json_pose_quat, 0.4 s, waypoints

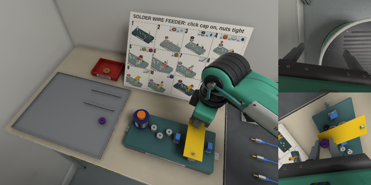R 526 -301 970, 0 -1 -100, -94 34 0, 26. L 185 246 433, 16 -1 -99, -20 -98 -2, 110. Camera 262 -185 1434, 58 16 -80, 22 -97 -3
{"right": {"position": [0.526, -0.301, 0.970], "rotation": [0.002, 0.573, -0.819, 0.002], "gripper": 0.026}, "left": {"position": [0.185, 0.246, 0.433], "rotation": [0.004, -0.992, 0.101, -0.078], "gripper": 0.110}}

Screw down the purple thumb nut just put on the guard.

{"right": {"position": [0.527, -0.298, 0.970], "rotation": [-0.001, 0.141, -0.990, -0.001], "gripper": 0.000}, "left": {"position": [0.185, 0.247, 0.432], "rotation": [0.003, -0.992, 0.101, -0.078]}}
